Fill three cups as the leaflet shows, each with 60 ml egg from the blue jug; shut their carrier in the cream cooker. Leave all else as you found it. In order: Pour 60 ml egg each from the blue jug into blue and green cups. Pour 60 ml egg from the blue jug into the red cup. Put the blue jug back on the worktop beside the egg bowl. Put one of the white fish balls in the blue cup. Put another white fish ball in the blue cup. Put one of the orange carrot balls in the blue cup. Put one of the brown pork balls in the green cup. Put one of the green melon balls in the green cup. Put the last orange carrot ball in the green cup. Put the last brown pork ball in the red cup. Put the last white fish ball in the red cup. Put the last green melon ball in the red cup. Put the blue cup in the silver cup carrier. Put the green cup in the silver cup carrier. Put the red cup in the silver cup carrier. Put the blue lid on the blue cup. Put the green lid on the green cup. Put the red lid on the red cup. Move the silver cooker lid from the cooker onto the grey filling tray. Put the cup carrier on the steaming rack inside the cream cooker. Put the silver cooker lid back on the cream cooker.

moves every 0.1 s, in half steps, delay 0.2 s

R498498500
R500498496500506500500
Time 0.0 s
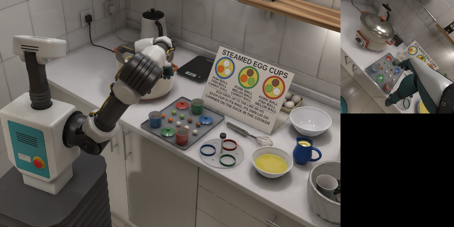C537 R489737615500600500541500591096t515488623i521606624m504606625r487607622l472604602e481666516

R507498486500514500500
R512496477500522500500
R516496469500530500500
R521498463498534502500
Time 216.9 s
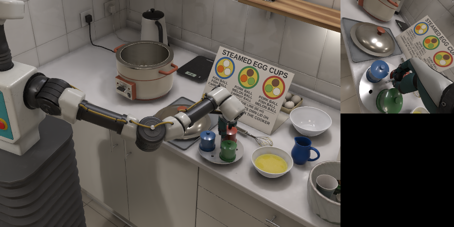C537 R555786599500600500504500600001t515538623i524557625m506550623r490540559l479540554e484738540

hold
hold
Rr500502499
R492488495
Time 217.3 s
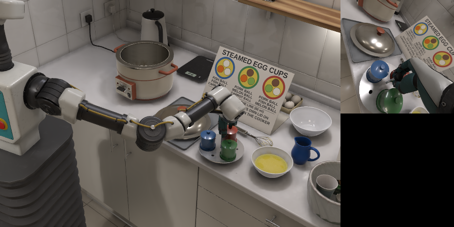C537 R555785599500600500504500600001t514538623i524557625m506550624r490541557l478541551e484738540

R492486495
hold
hold
hold
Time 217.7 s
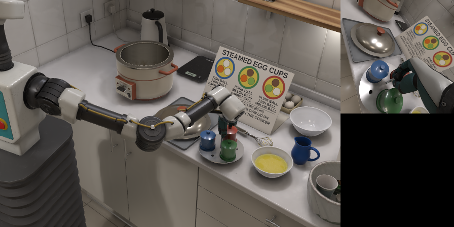C537 R555785599500600500504500600001t514538623i524557625m505550624r490543556l478541551e484737540

R489480507
R485470519
R482456531500502498500
R477448541
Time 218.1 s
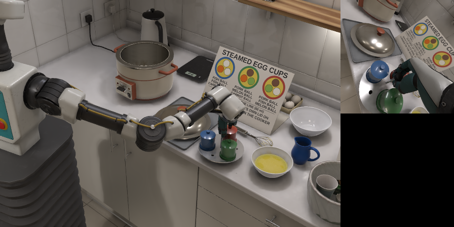C537 R555785599500600500504500600001t514538623i524557625m505550624r490543556l478541551e484737540

R474438552502504500500
R472430560502504500500
R472426564500504500500
R471426566500504500500
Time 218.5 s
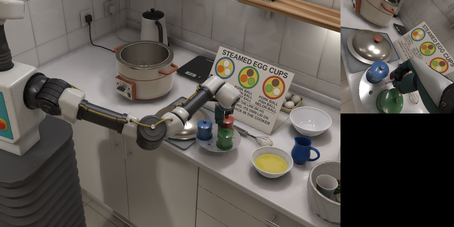C537 R551776608500600500506500600001t514538623i524557625m505550624r490543556l478541551e485738542

R469426568500504500500t503516494i497488496
R469426566500504500500
R469426566
R467428568502504498500
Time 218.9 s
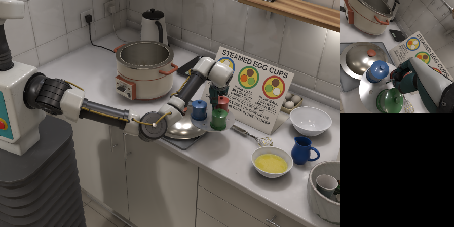C537 R546762623500600500509500600001t514538623i524557625m505550624r490543556l478541551e485741555

R463432570
R461436571500502500500
R455440575500502500500
R451446575
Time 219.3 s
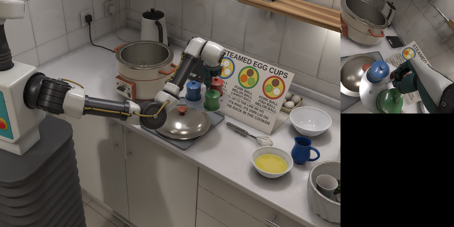C537 R540749638500600500512500599001t514538623i523558626m505550624r490543556l478541551e483741574

R449454575
R447460573
R441468574
R439472574
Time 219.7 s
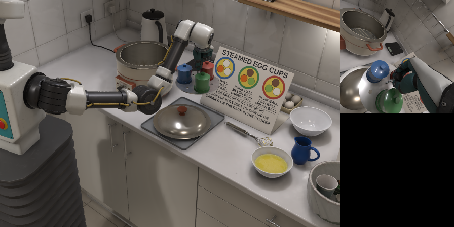C537 R531740654500600500513500599001t514538623i523558626m505550624r490543556l478541551e478738593

R437480574500498500500
R435484572
R431488571500496498500
R433490572
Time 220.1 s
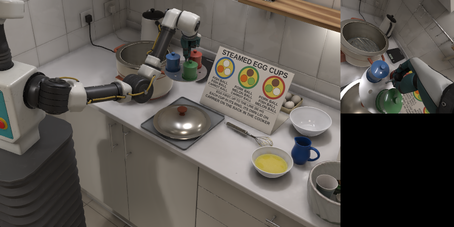C537 R519736671500600500512500599001t514538623i523558626m505550624r490543556l478541551e469736607

R433492572502496500500
R431492571
R431492571500498500500
R431490571500496498500
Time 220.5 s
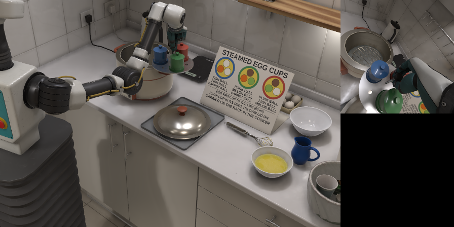C537 R505736686500600500510500600001t514538623i523558626m505550624r490543556l478541551e459735618

R431490571
R433490572502498498500
R435492568502498500500
R437492564502496500500
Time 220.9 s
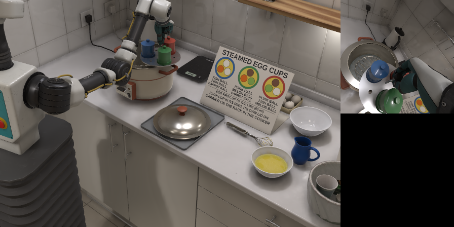C537 R491736702500600500508500600001t514538623i523558626m505550624r490543556l478541551e448731628

R446490554i498487494m500497498
R455490543
R468490530500498498500
R477490518
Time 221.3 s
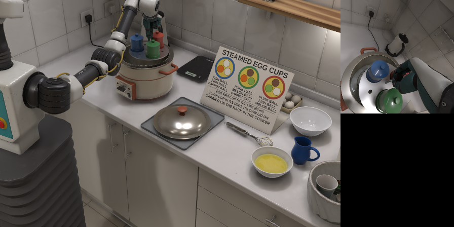C537 R479737717500600500505500600001t514538623i523557625m505550624r490543556l478541551e439723633

R485488507
R492490499
hold
hold
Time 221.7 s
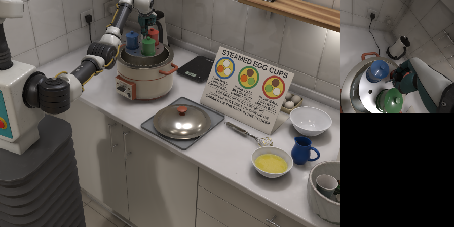C537 R474737722501600500504500600000t514538623i523557624m505550624r490543556l478541551e436718635

hold
hold
R496490496
hold
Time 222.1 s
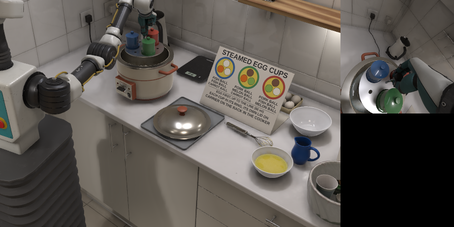C537 R474737722501600500505500600000t514538623i523557624m505550624r490543556l478541551e436719635

R498490496
hold
hold
R494502496
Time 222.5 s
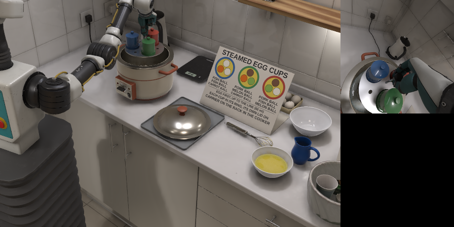C537 R474737722501600500504500600000t514538623i523557624m505550624r490543556l478541551e436719635

R496516496502502502500
R496534496
R496542498
R494550498
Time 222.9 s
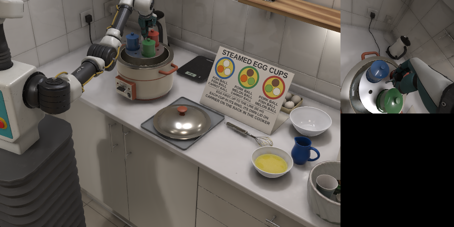C537 R474740722500600500505500600000t514538623i523557624m505550624r490543556l478541551e436721635

R496550498
R496552496
R496550496
R496548496
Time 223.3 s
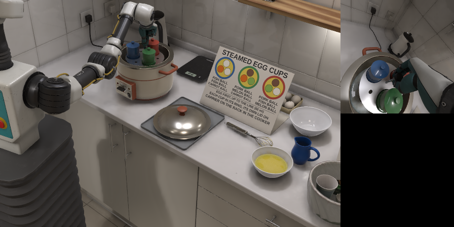C537 R474752722499600500505500600000t514538623i523557624m505550624r490543556l478541551e436730634

R496542498t502516494i498488496m501498499
R494530498
R494516498
R496504498
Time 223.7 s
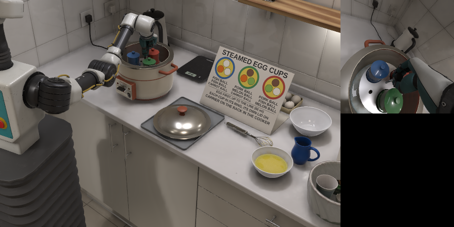C537 R474764722499600500505500600000t514538623i524557625m506550624r490543556l478541551e435737632

hold
hold
hold
Rt504516494
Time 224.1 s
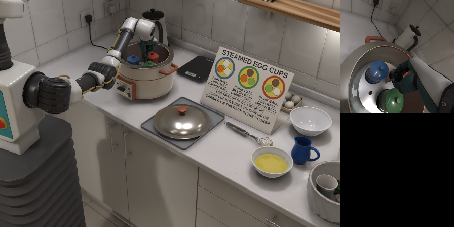C537 R474768722499600500505500600001t514538623i524557625m507551624r490543556l478541551e435739631

hold
R494494498
R496498498
R496502496
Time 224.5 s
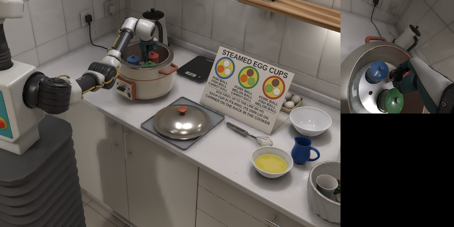C537 R474768722499600500505500600001t514538623i524557625m507551624r490543556l478541551e435739631

R496500496498498500500
R496502498
R496500498500500498500
R496500496
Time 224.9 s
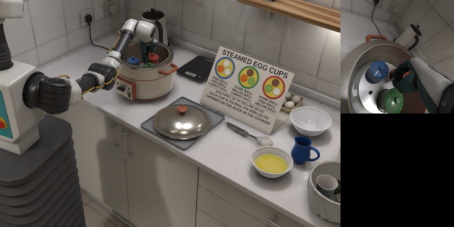C537 R474770722499600500505500600001t514538623i524557625m507551624r490543556l478541551e435739631

R496500498
R496500498
hold
hold
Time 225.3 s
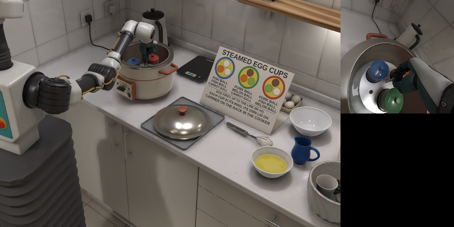C537 R474772722500600500505500600001t514538623i524557625m507551624r490543556l478541551e434740631

R496502498t502508498i498494498m500499500
R496498498t501500500i500500501m500500501
R496496498t500498500i500502500m500502500
R496492498t500496500i500503500m500504500
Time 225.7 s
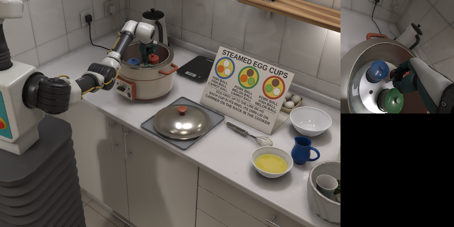C537 R474772722500600500505500600001t514538623i524557625m507551624r490543556l478541551e434740631

R496484498t500490500i500510499m500515500r500499502l500499501
R496470498t501476500i501523499m501528500r500500504l501498505
R496448498t501480501i499521500m500524501r500499504l500499504
R498428494i499511500l500499503
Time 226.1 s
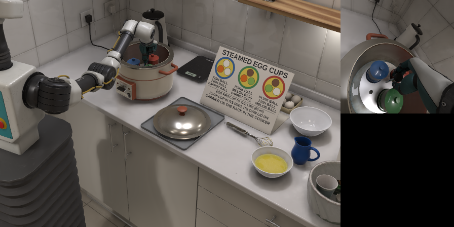C537 R474771722500600500505500600013t514532624i524562625m507557624r490543556l478541551e435739631

R509420479r500497504l500500502
R523424457500502500500r500498504
R537448432500504500500r500499505l501500502
R546470413498504500500r500500502
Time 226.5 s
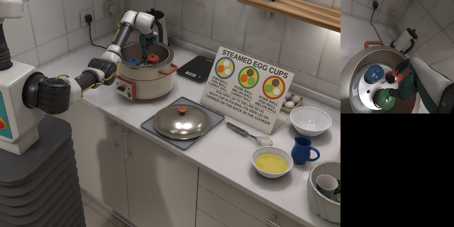C537 R475758720500600500505500600054t515513624i524581625m507581625r490541561l478539556e436735632

R551482405498504502500r500500502l500500502
R551486405500504502500l500500502
R553498405498506500500
R550510407498504500500
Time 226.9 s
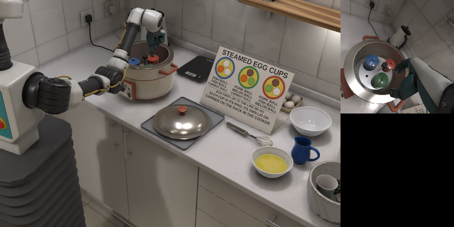C537 R485750704500600500508500600054t515512625i524581625m507581625r490540566l479539558e443742626

R548524409498504502500
R546536411500504502500
R546548417500504500500
R544556421498504500500
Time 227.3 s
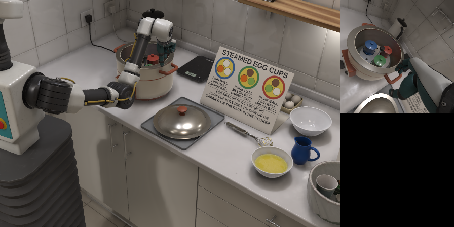C537 R497752684500600500511500599054t515512625i524581625m507581625r490540566l478539559e454752613

R539562425498504500500
R539564427500504500500
R537562428500504500500
R537558432500504502500
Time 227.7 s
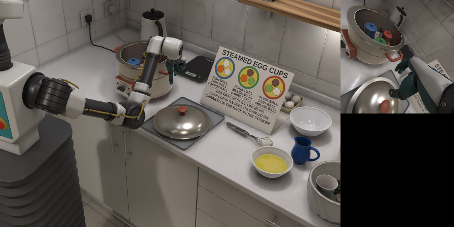C537 R507765667500600499514501599054t515512625i524581625m507581625r490540566l478539559e464762593

R528544446
R519530461500502500500
R507514480
hold
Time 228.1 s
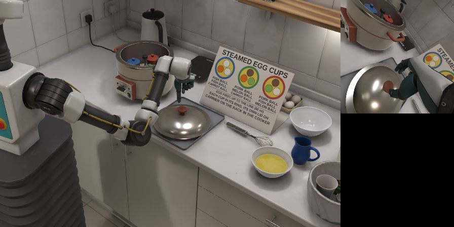C537 R515778653499600499517501599054t515512625i524581625m507581625r490540566l478539559e470765573

hold
hold
hold
R500498500
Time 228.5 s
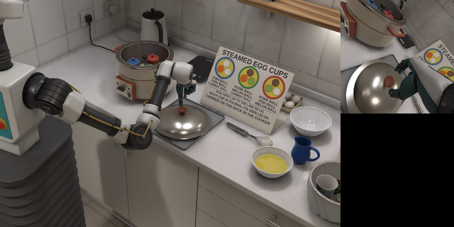C537 R516780650500600499517501598054t515512625i524581625m507581625r490540566l478539559e471765569

hold
hold
R498496500
hold
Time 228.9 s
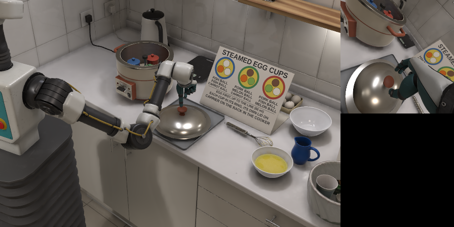C537 R517780651500600499517501598054t515512625i524581625m507581625r490540566l478539559e471765570

hold
R496520500
R496544500502500498500
R496552500
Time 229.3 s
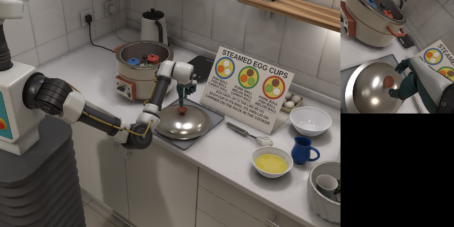C537 R517780651500600499517501598054t515512625i524581625m507581625r490540566l478539559e471765570

R496544498
R496524500
R496506500
R498496500
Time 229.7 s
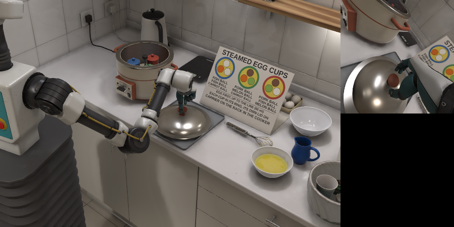C537 R517790651500600500517500598054t515512625i524581625m507581625r490540566l478539559e468769568

hold
Rt500506500i500494500m500494500
Rt500512500i500488500m500488500
Rt500512500i500488500m500488500
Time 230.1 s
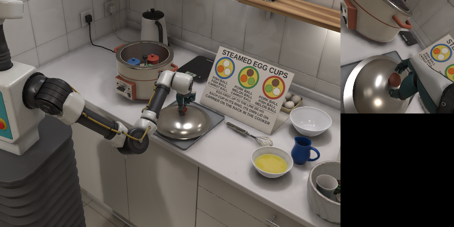C537 R517792651500600500517500598054t515512625i524581625m507581625r490540566l478539559e467769568

Rt500511500i500492500m500491500
Rt501504499i499499500m499498499r500500499
Rt501512497i499497499m499496498r500500497l501500498
Rt502519495i499493498m499492496
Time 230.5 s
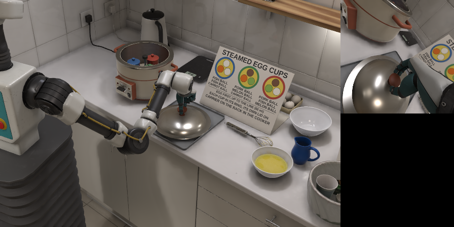C537 R517791651500600500517500598038t515519625i524572626m507572626r490540566l478539559e467769568

Ri499492498r500500497l501500497
R496492500t502520496i499489498m500489497r500500497
R496476500500502500500r500500497l501500498
R498458500r500500497l500500498
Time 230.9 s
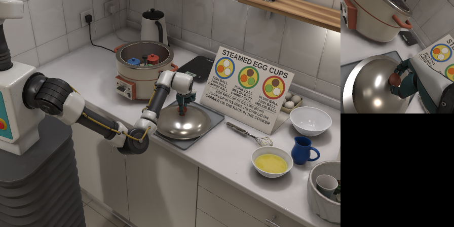C537 R517792651500600500517500598037t515521624i524573625m506573625r490540563l479539557e467769568

R498452500t501520495r500500497l500500498
R496456498
R496472498r500501498l500501498
R498486500
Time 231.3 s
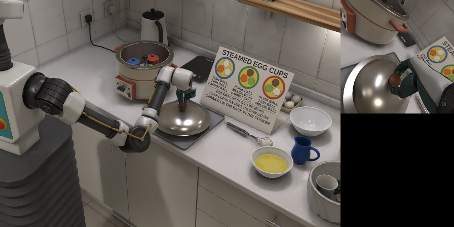C537 R517786651500600500518500598037t515520625i524572625m506572626r490540560l479539554e469767568

R498494500
Rr500501499l500501499
R498490500
R502474500
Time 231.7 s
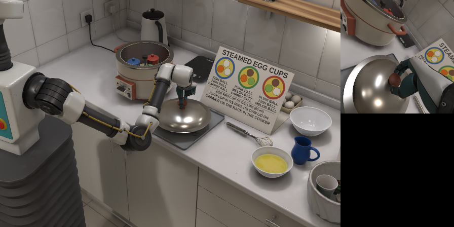C537 R517783651500600500518500598037t515520625i524572625m506572626r490540558l479540552e470766569

R510450501500498500500r499501499l500501499
R518424501
R522406504500498500500
R526394504502496500500r500502499
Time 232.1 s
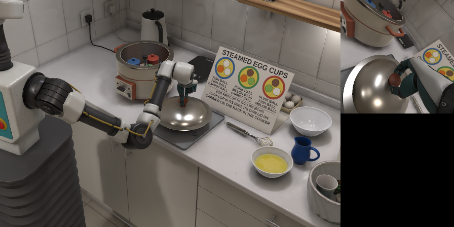C537 R518778651500600500518500598037t515520625i524572625m506572626r490541557l478541551e471764570

R528390504
R526390508500498500500
R521392515500496500500
R506414534
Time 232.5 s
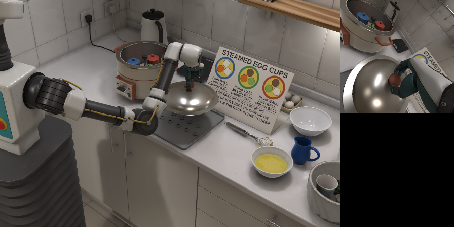C537 R524758652500600500516500599037t515520625i524572625m506572626r490543556l478542551e476753580

R494438552500498498500
R484464551498498498500
R483480543
R479488547500498498500
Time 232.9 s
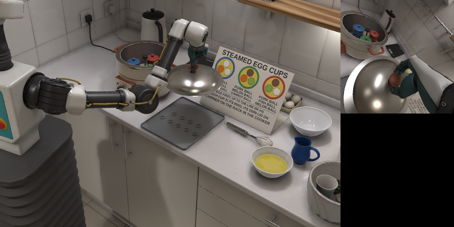C537 R527740659499600500514500599037t515520625i524572625m506572626r490543556l478542551e476739596

R470490556
R451490571502498500500
R436490582502496500500
R426492583
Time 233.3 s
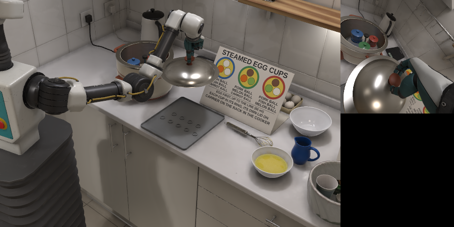C537 R523738670500600500512500599037t515520625i524572625m506572626r490543556l478542551e470734607

R420492581500498498500
R421494577500498498500
R421492577500496500500
R421492575500496500500
